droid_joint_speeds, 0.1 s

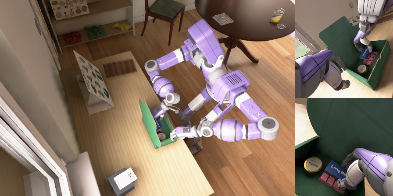R joints 100 14 -88 110 34 -98 95, 471 57 78, 0 0 -100, 100 -6 0, 36, tips 15 21 124, 23 71 126, 6 71 125, -10 42 56. L joints 27 103 -15 134 66 -21 26, 429 245 154, 17 -11 -98, -81 54 -21, 31, tips 15 -24 124, 21 -70 125, 4 -70 125, -13 -71 122. Torso joints 388. Base. Camera 892 714 1377, -28 -53 -80, -90 43 3

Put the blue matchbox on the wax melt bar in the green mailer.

[-0.11, 0.01, -0.09, -0.11, -0.14, 0.14, 0.01, 0.79, 0.000, 0.000, 0.000, 0.000, 0.000, 0.000, 0.000, 0.000, 0.000, 0.000, 0.000, 0.000, 0.00, 0.00, 0.01, 0.00, 0.01, 0.00, 0.00, 0.68, 0.000, 0.000, 0.000, 0.000, 0.000, 0.000, 0.000, 0.000, 0.000, 0.000, 0.000, 0.000, -0.001, 0.000, 0.000, 0.00]
